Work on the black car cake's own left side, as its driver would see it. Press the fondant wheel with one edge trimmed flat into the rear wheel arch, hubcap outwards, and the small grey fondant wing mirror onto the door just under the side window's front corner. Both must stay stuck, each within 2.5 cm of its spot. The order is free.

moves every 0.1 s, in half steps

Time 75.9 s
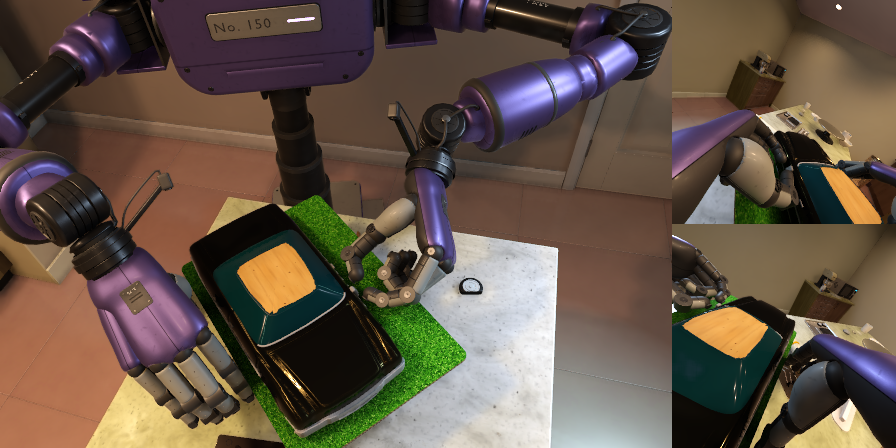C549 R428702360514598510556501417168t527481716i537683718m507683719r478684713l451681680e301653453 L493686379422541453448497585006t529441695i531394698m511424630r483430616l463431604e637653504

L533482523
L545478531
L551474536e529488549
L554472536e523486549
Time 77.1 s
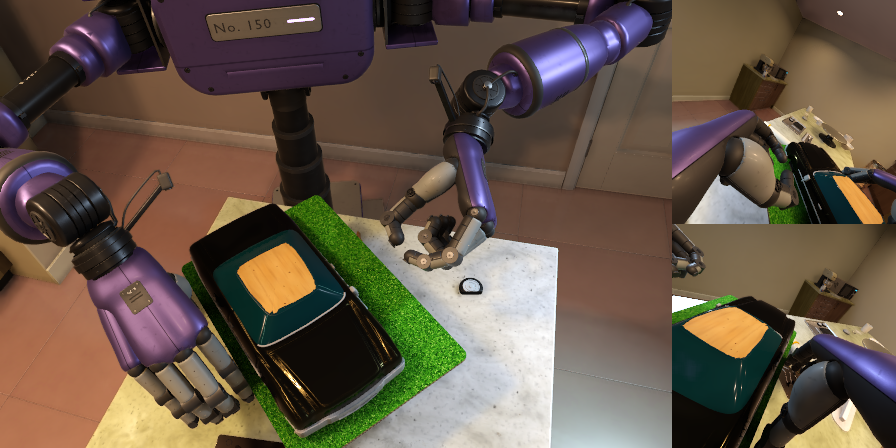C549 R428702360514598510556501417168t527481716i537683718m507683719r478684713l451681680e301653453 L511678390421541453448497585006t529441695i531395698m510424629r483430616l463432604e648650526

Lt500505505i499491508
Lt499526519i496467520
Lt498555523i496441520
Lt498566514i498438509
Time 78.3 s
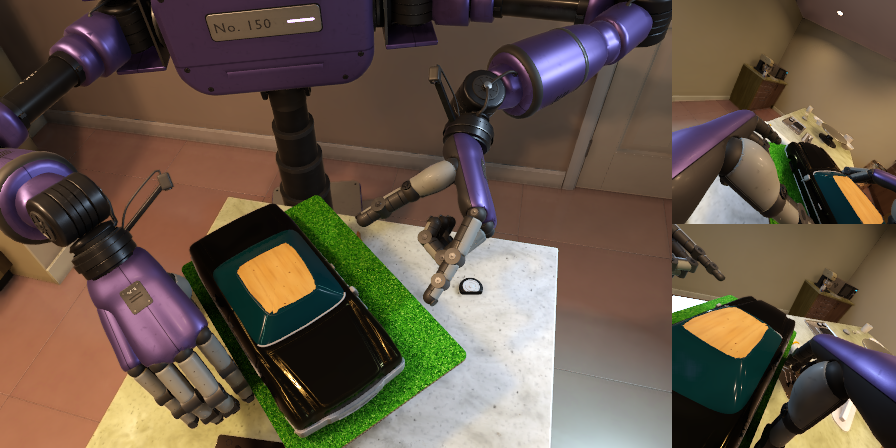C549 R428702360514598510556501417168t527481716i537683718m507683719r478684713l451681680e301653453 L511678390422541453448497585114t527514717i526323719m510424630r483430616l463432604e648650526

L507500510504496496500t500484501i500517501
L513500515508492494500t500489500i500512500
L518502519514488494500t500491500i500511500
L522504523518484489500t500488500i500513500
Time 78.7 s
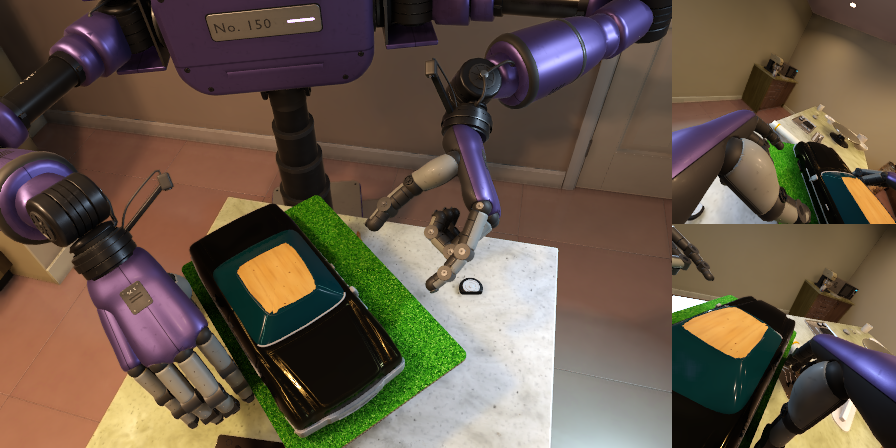C549 R428702360514598511556501417168t527481716i537683718m507683719r478684713l451681680e301653453 L515679393427548451441493580087t527497718i527343720m510424630r483430616l463432604e648648526

L525506526521482487500t500489500i500512500
Re521510489 L526506527524484486500t500491500i500511500e483466462
L526506527524484486500t500490500i500512500
L528506526522484485500t500491500i500512500
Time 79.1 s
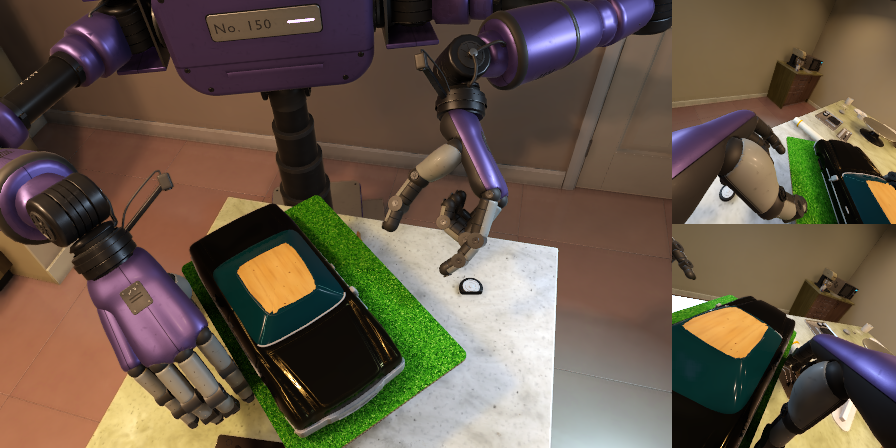C549 R428702360514598511556501417168t527482716i537683718m507683719r478684713l451681680e302653453 L522682399439562450429487569066t527484718i527359719m510424630r483430616l463432604e647642523

L528508526522484485500t500491500i500512500
L526510527524482486500t500491500i500510500
L526512527524480486500t500490500i500505500
L526516525519480485500t500490500i500504500
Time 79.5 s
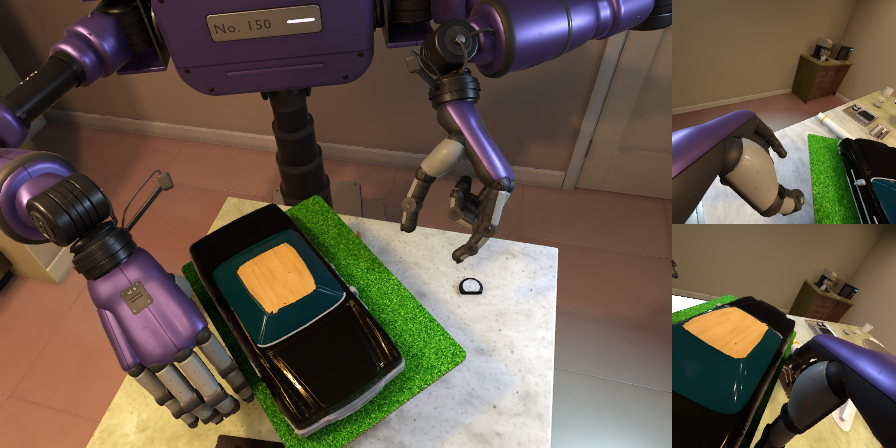C549 R428702360514598510556501417168t527481716i537683718m507683719r478684713l451681680e301653453 L530686404452574453419483556049t527472718i527369720m510424630r483430616l463432604e643636517

L525524526518480484500t500500499i500503500e464472442
L526530527516478485500t500492498i500513498m501499496r500500497l500500497
L526532527515476484500t499496500i499501500m500499500r500500501l501500500
L526536527515474484500t500491500i500507499m500500498r500500498l500500499
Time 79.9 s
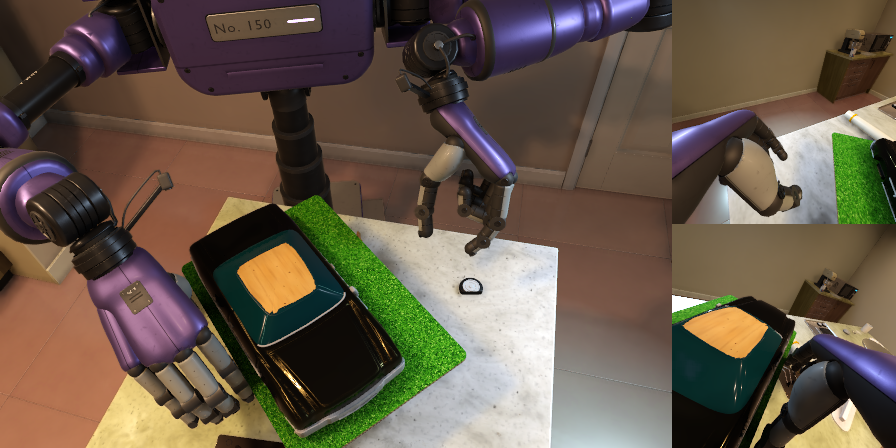C549 R428702360514598510556501417168t527481716i537683718m507683719r478684713l451681680e301653453 L537693410468583454409487539040t526465717i527375719m511424628r483430615l463432603e638631509

L526538527515474484500t500500501i500494501m500500503r500500502l500500502
L525538526515476484500i500496500l500500501
L525538526515476484500
L526540525514476485500e451494441
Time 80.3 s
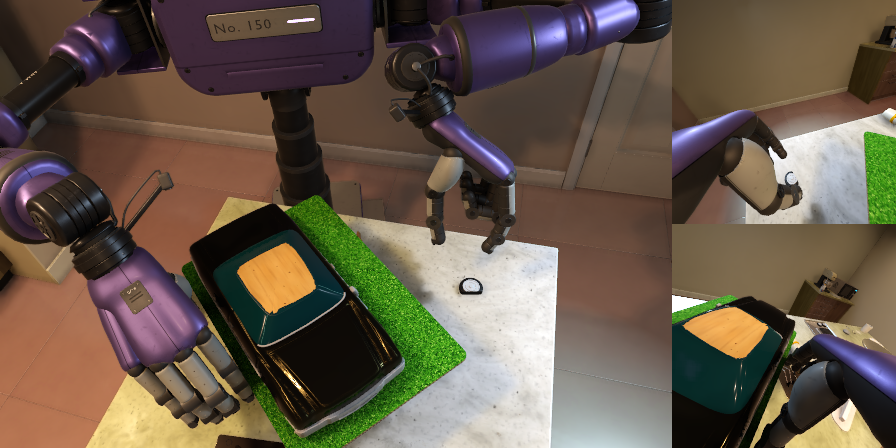C549 R428702360514598510556501417168t527481716i537683718m507683719r478684713l451681680e301653453 L544702416485589457402493520042t527465718i527370719m511424630r483430616l463432604e631630499

L523540522512476484500e454488444
L519540515509480487500e457480452
L514542505508486491500e456476459
L507542496507492496500e465480467
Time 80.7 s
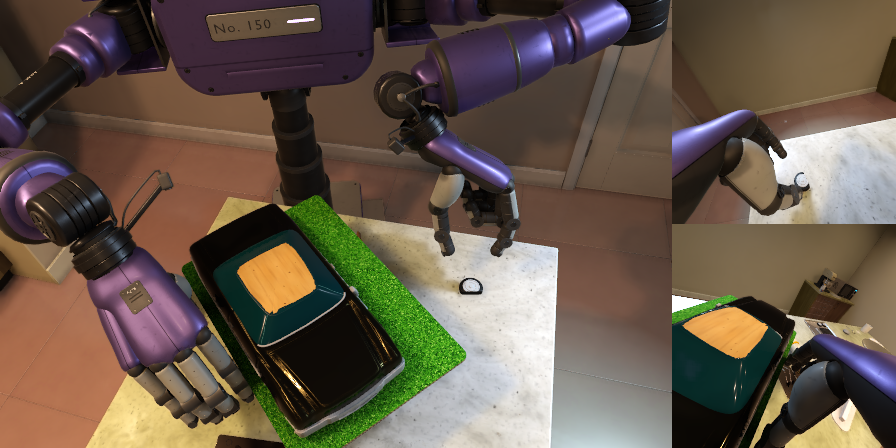C549 R428702360514598510556501417168t527481716i537683718m507683719r478684713l451681680e301653453 L549712418497592461400500507042t527465718i527370719m511424630r483430616l463432604e624626492

L502542489506496497500e474498470
L501540487e478514471
L498536490e482518475
L498524493e488520481
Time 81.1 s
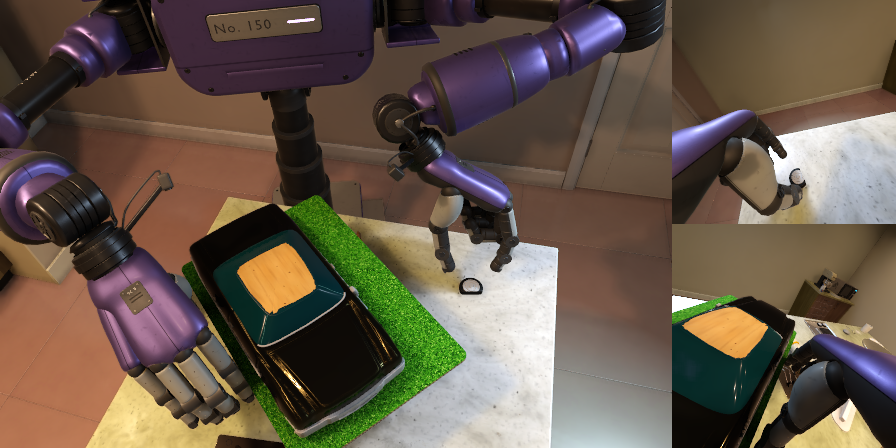C549 R428702360514598510556501417168t527481716i537683718m507683719r478684713l451681680e301653453 L549721414499593463400501506042t527465718i527370719m511424630r483430616l463432604e621626488

L500512497e491516486
L500504500
hold
hold
L499500501
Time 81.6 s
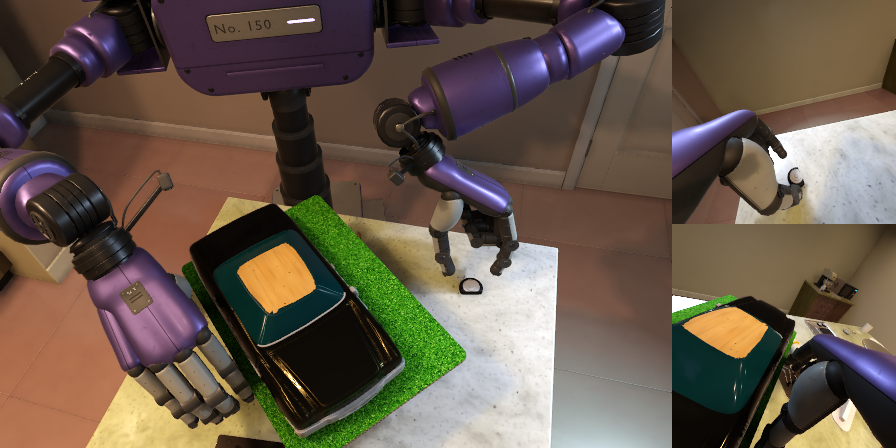C549 R428702360514598510556501417168t527481716i537683718m507683719r478684713l451681680e301653453 L549722414498593463400501506042t527465718i527370719m511424630r483430616l463432604e621627487

L497506500
L497514497
L498518493499500501500
L498518493
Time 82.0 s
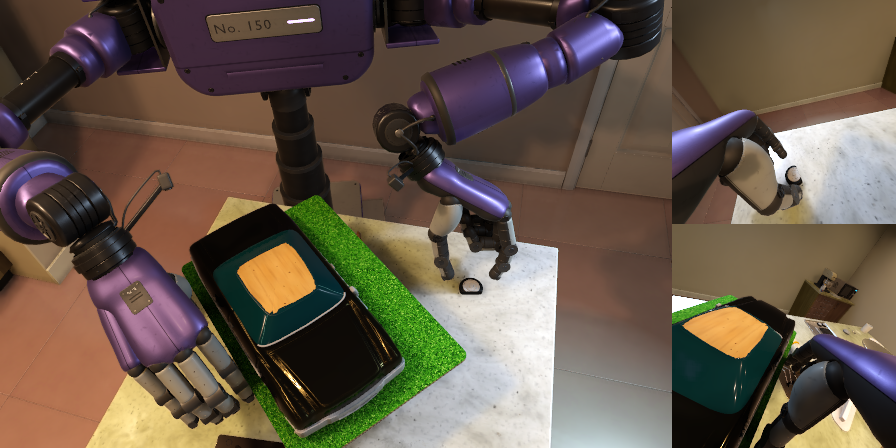C549 R428702360514598510556501417168t527481716i537683718m507683719r478684713l451681680e301653453 L549725413498593463400500506042t527465718i527370719m511424630r483430616l463432604e620629486

L500516494
L498514496
L499514499
L499512499
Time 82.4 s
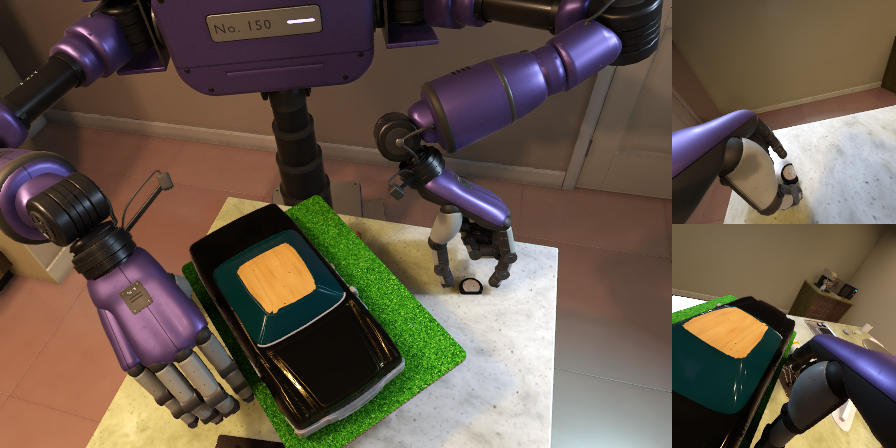C549 R428702360514598510556501417168t527481716i537683718m507683719r478684713l451681680e301653453 L549729411498593463400500506042t527465718i527370719m511424630r483430616l463432604e620631485

L499508499
L500504500
L499502501
Le488498489
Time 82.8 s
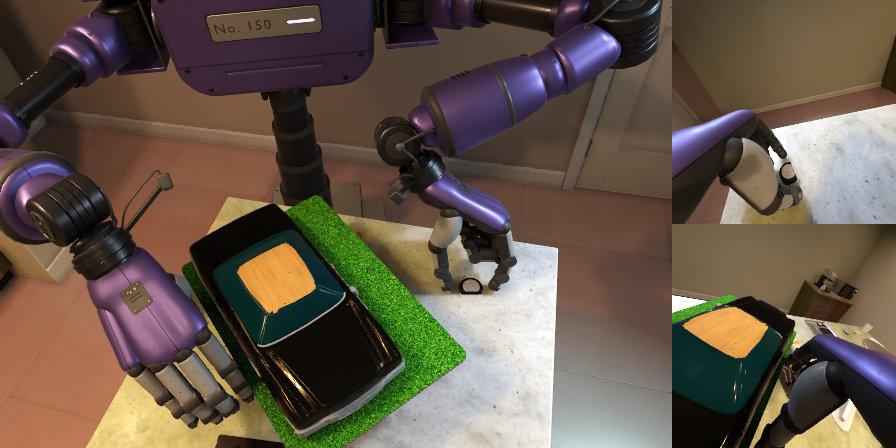C549 R428702360514598510556501417168t527481716i537683718m507683719r478684713l451681680e301653453 L549731410498593463400500506042t527465718i527370719m511424630r483430616l463432604e620632485

hold
hold
hold
hold
L500498503t500491500i500503500
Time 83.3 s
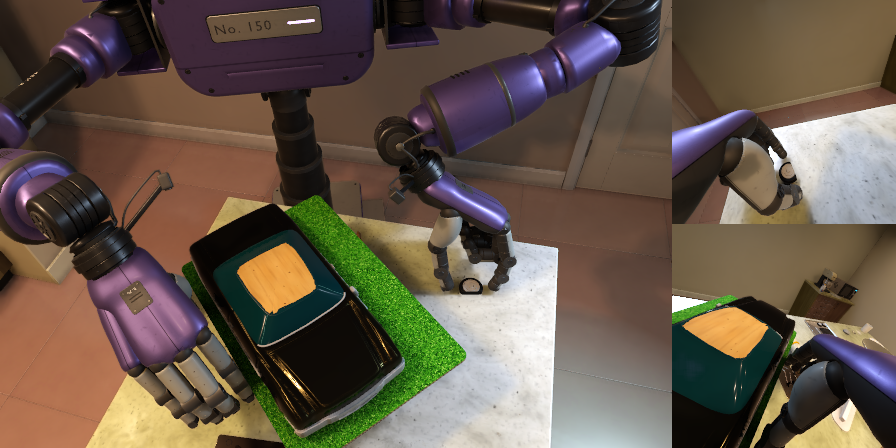C549 R428702360514598510556501417168t527481716i537683718m507683719r478684713l451681680e301653453 L549731410498593462400500506042t527465718i527370719m511424630r483430616l463432604e619631485

L500496503t500490500i500504500
Lt500491500
Lt499493500i499504500
Lt499494500i499504500
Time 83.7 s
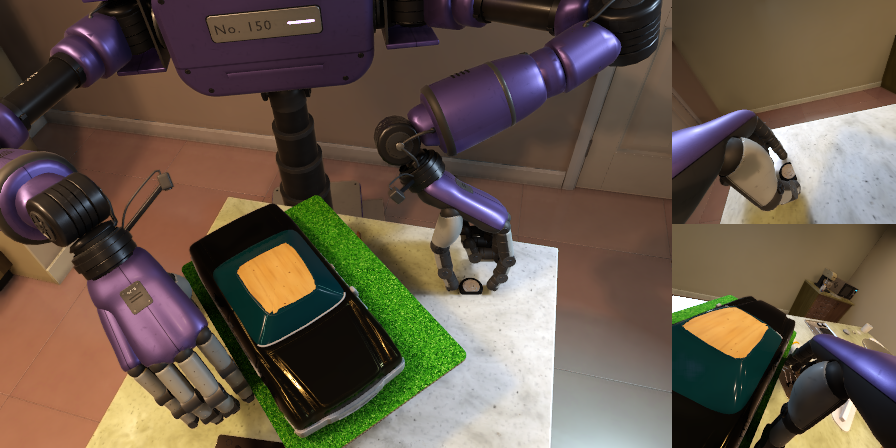C549 R428702360514598510556501417168t527481716i537683718m507683719r478684713l451681680e301653453 L549731410498593463400500506030t527455718i527374719m511424630r483430616l463432604e619631485

Lt500494500
Lt500495500i500504500
Lt500495500i500504500
Lt500496500i500505500
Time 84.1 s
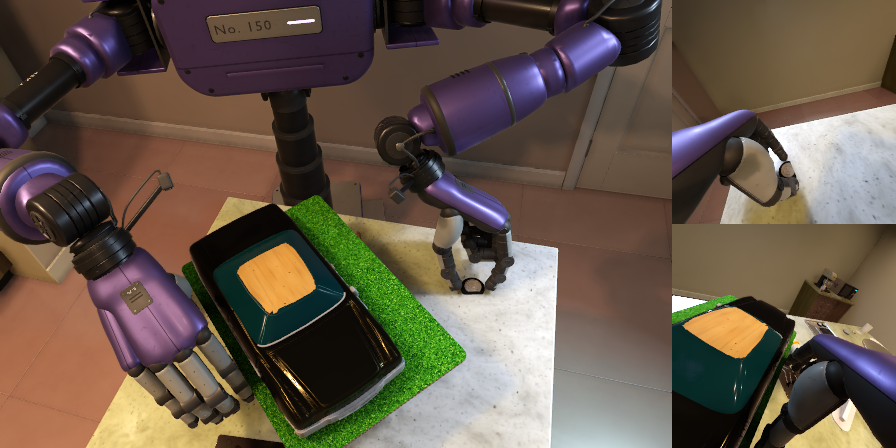C549 R428702360514598510556501417168t527481716i537683718m507683719r478684713l451681680e301653453 L549731410498593463400500506021t526448718i526378719m511424630r483430616l463432604e619631485

Lt500501500i500505500
Lt500498499i500503499m500500499r500500499l501500499
Lt500495499i500505499m500500495r500500495l501499496
Lt501494498i500503499m500501494
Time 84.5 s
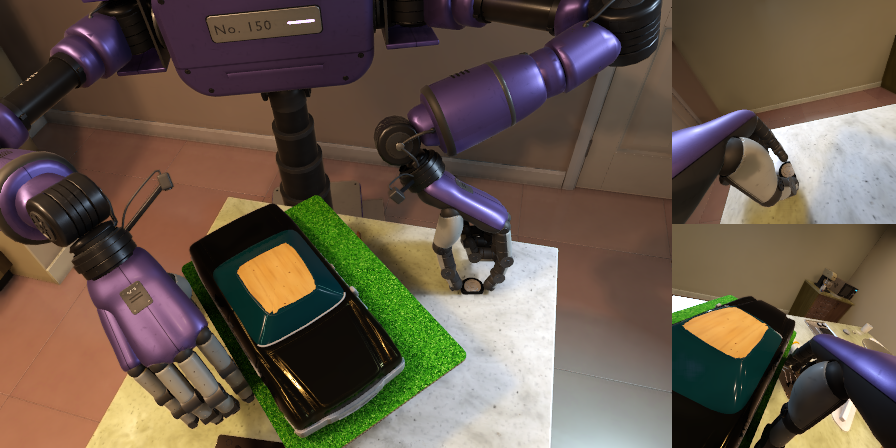C549 R428702360514598510556501417168t527481716i537683718m507683719r478684713l451681680e301653453 L549731410498593463400500506020t526448718i527380719m511424627r483430613l463431602e619631485

Lt501493498i500504499m500501494r500500495l501499496
Lm500500494r500500495l501499496
Lt500495499i500505499m500500494r500499495l501499496
Lm500500495r500499495l500499496
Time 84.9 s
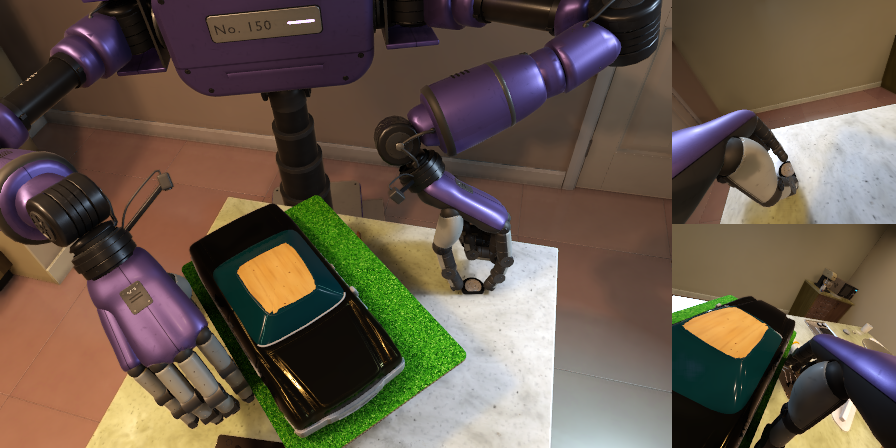C549 R428702360514598510556501417168t527481716i537683718m507683719r478684713l451681680e301653453 L549731410498593463400500506018t526446717i526379719m511424619r483429607l463430597e619631485

Lm500499496r500499496l500499496
L500494503m500498497r499498496
L500488503
L500476503499504499500
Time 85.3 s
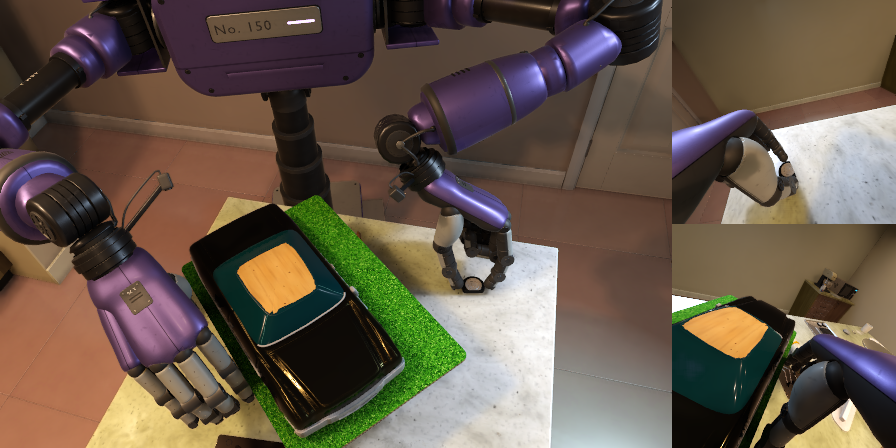C549 R428702360514598510556501417168t527481716i537683718m507683719r478684713l451681680e301653453 L549729410498593462400500506019t526446717i526380719m511423616r483428603l462429593e619631485

L500466503499508499500
L500456503497518494500
L500450503497530492500
L500446503495542487500e531478540
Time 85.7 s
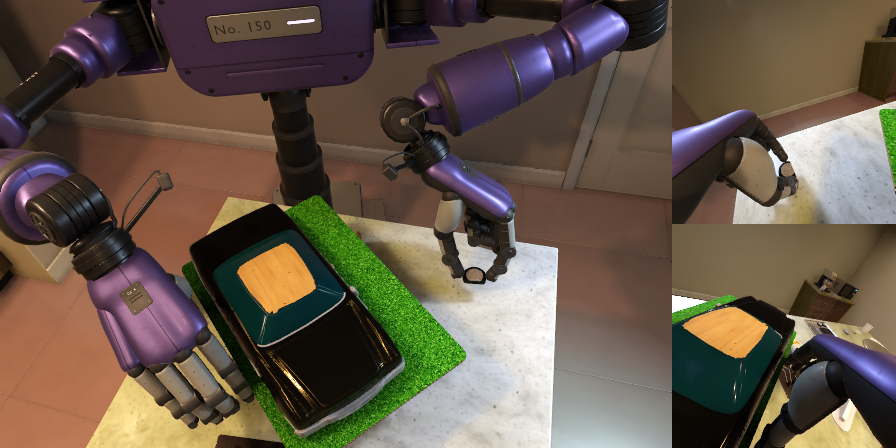C549 R428702360514598511556501417168t527481716i537683718m507683719r478684713l451681680e302653453 L549720410495592462403506525019t526446717i526380719m511422616r482428603l462429593e623627490

L503444503494552483500e543480557
L502442504494556483500e553490572
L500444506492556485500e555502582
L496446507490556485500e555512587
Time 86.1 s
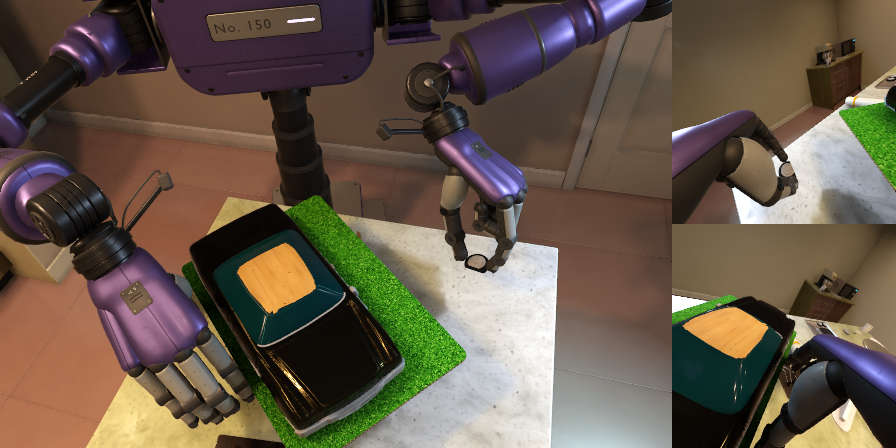C549 R428702360514598511556501417168t527481716i537683718m507683719r478684713l451681680e302653453 L548708410492592461425519563019t526446717i526380719m511422616r482428603l462429593e635623507

L488450513488556486500
L478454518485556486500
L471460522484556488500
L475472518487542493500
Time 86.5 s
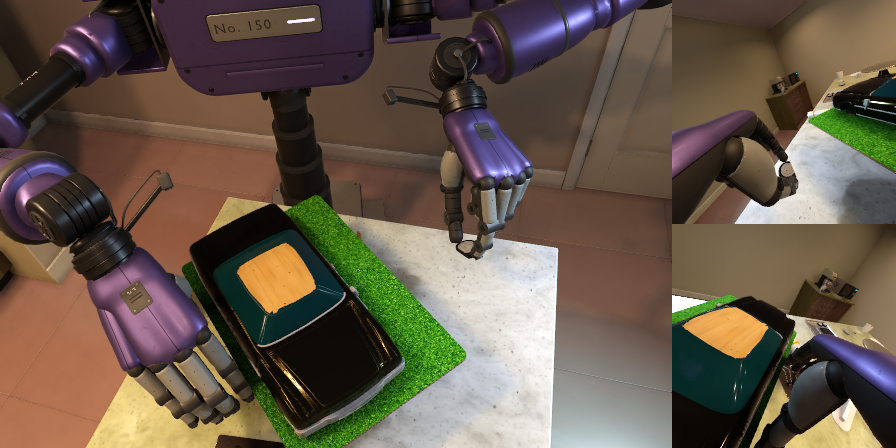C549 R428702360514598511556501417168t527482716i537683718m507683719r478684713l451681680e302653453 L543699414487590459460533586019t526446717i526380719m511422616r482428603l462429593e647630529

L489484509492520500500e514518529
hold
L499500501
hold
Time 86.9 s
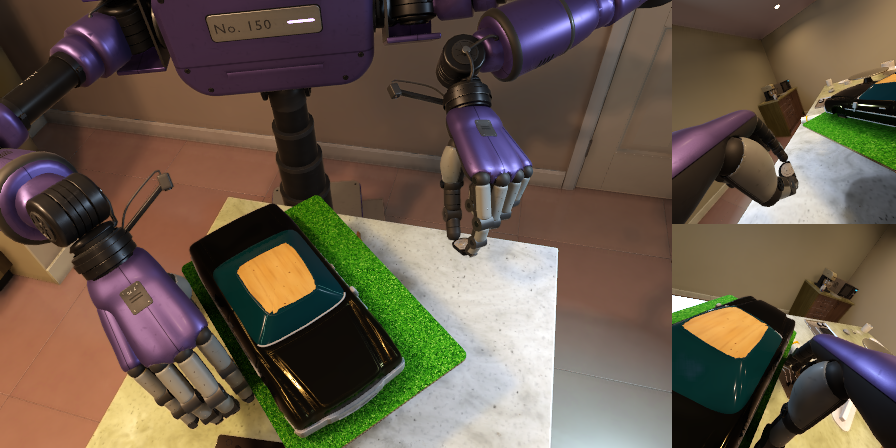C549 R428702360514598511556501417168t527481716i537683718m507683719r478684713l451681680e301653453 L542698414484589458464534587019t526446717i526380719m511422616r482428603l462429593e649632535

hold
L499494501497506500500
R500498503 L496492502497514494500
L494490500494526489500
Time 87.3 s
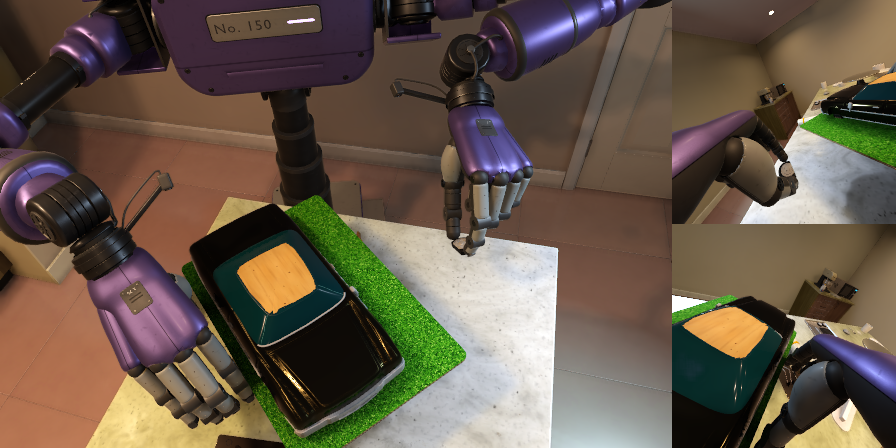C549 R428702360514598511556501417168t527481716i537683718m507683719r478684713l451681680e301653453 L541697414484589458472537589019t526446717i526380719m511422616r482428603l462429593e650634537

R502498504500502500500 L489484498492536485500
L489482498491544481500
L487478496489552479500e510514536
R500496503500502500500 L487478496488552481500
